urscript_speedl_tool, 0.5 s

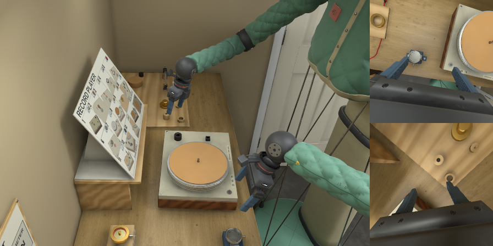R -13 853 1190, -20 98 0, 56 11 82, 74. L 206 786 660, -39 92 -1, -1 1 100, 110. Base. Camera 1790, 2 62 79, 100 -4 0

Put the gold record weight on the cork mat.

speedl(in_tool([0.006, 0.006, 0.002, 0.00, 0.02, -0.03]), a=5) # right
rq_move(83) # right
speedl(in_tool([-0.001, -0.009, -0.001, 0.02, 0.00, -0.02]), a=5) # left
rq_move(0) # left
set_base([0.000, 0.000, 0.000])
